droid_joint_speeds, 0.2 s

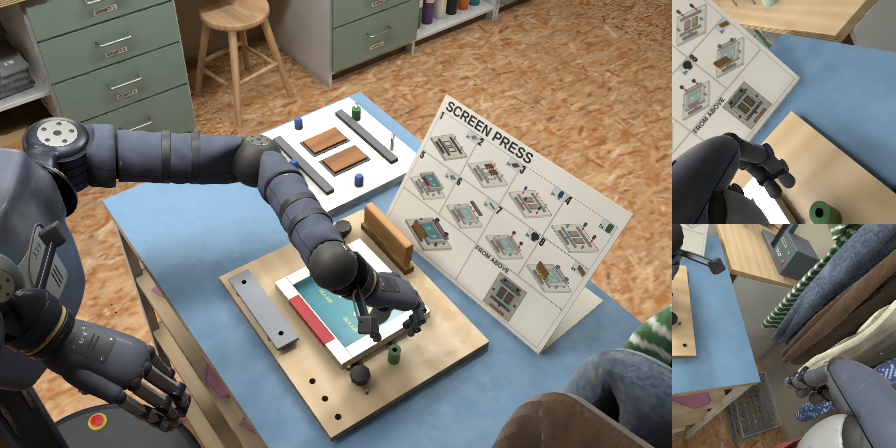R joints 121 59 -67 132 -80 105 -106, 362 -201 1199, 0 0 -100, 100 0 0, 96, tips 15 -12 123, 21 106 124, 4 106 125, -13 107 122, -28 104 102. L joints 78 22 -76 83 41 -94 82, 654 115 942, -1 0 -100, -89 -46 0, 42, tips 15 -18 125, 24 -76 125, 6 -75 125, -10 -40 66, -21 -40 59. Torso joints 662. Base. Camera 659 -585 1933, -10 68 -72, 99 15 0

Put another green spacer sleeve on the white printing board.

[0.00, 0.01, 0.00, 0.00, 0.00, 0.00, -0.01, 0.00, 0.000, 0.000, 0.000, 0.000, 0.000, 0.000, 0.000, 0.000, 0.000, 0.000, 0.000, 0.000, 0.000, 0.000, 0.000, -0.06, -0.10, -0.03, -0.10, -0.07, 0.06, 0.04, 0.56, 0.000, 0.000, 0.000, 0.000, 0.000, 0.000, 0.000, 0.000, 0.000, 0.000, 0.000, 0.000, 0.000, 0.000, 0.000, 0.000, 0.000, 0.000, 0.00]
